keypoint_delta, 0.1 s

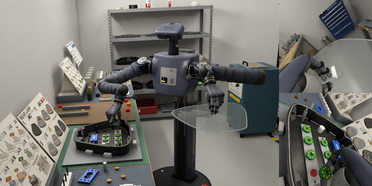R -170 669 1552, 0 100 0, -57 0 -82, 16, tips 17 25 107, 18 67 108, 6 45 63, -10 43 56, -22 42 51. L 342 501 1294, 3 98 -18, -15 19 97, 7, tips 16 -36 124, 24 -58 125, 7 -58 125, -10 -43 56, -22 -42 51. Base. Camera 734, -1 29 96, 100 4 0

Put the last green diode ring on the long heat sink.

R499499500492501488509501513t500507497i501491496m500500500r500499500l501499500 L500498501501499492499502506t502481492i497510496m499510495r500500500l501501501 B500500500
